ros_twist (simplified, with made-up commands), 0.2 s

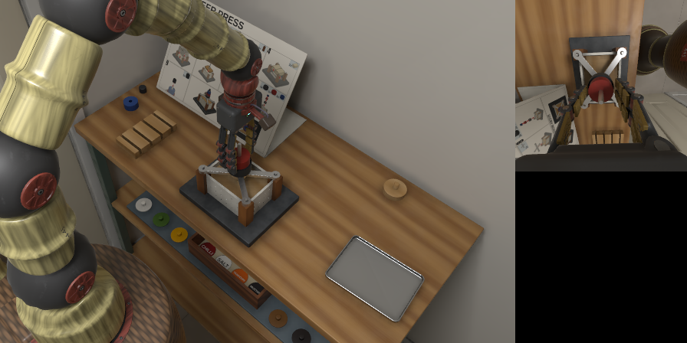R 513 70 165, 0 0 -100, -100 -3 0, 60. Base. Camera -51 -472 1081, 47 41 -78, 68 -73 3

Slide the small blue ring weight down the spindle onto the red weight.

twist: {linear: {x: 0.001, y: 0.021, z: 0.074}, angular: {x: 0.00, y: 0.00, z: 0.00}}
gripper: {position: 0.060}
cmd_vel: {linear: {x: 0.000, y: 0.000}, angular: {z: 0.00}}
